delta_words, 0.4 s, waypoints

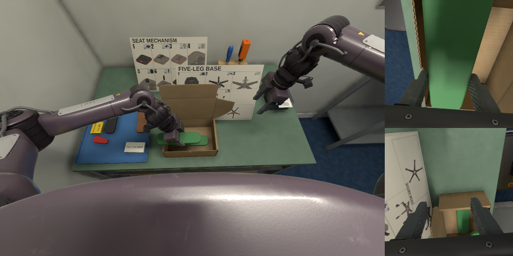R 266 504 365, -20 98 -1, 3 0 -100, 60. L -48 631 275, 34 94 0, -2 1 100, 55. Base. Camera 1573, 0 89 46, 100 0 0

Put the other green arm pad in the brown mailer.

R right 1 L right 51 down 62 away 21 tipaway 0 close 4 B500500500
